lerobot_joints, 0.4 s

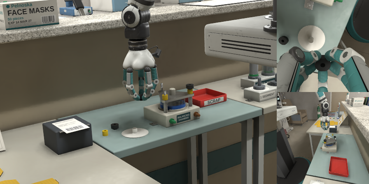R joints -24 41 114 -1 26 -117, 492 191 139, 0 -1 -100, -78 62 -1, 21, tips 0 -19 147, 18 -5 147, 11 15 147, -11 15 146, -18 -6 147. Torso joints 799. Base. Camera -678 972 532, 81 -53 -26, -56 -82 -6
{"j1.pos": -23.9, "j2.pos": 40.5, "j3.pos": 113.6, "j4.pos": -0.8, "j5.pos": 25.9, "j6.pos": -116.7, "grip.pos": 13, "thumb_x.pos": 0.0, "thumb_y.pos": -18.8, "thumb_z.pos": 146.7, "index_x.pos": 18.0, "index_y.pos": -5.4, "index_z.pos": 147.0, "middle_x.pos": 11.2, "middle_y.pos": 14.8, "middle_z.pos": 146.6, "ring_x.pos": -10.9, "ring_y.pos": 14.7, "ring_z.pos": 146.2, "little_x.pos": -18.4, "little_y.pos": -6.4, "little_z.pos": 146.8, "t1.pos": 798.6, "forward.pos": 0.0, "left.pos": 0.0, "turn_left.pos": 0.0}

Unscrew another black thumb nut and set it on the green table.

{"j1.pos": -31.9, "j2.pos": 50.2, "j3.pos": 107.4, "j4.pos": 1.1, "j5.pos": 22.5, "j6.pos": -80.2, "grip.pos": 4, "thumb_x.pos": 0.0, "thumb_y.pos": -10.4, "thumb_z.pos": 142.7, "index_x.pos": 3.5, "index_y.pos": -2.6, "index_z.pos": 139.2, "middle_x.pos": 2.7, "middle_y.pos": 4.6, "middle_z.pos": 139.8, "ring_x.pos": -3.5, "ring_y.pos": 6.0, "ring_z.pos": 140.1, "little_x.pos": -5.5, "little_y.pos": -2.9, "little_z.pos": 139.9, "t1.pos": 798.6, "forward.pos": 0.0, "left.pos": 0.0, "turn_left.pos": 0.0}
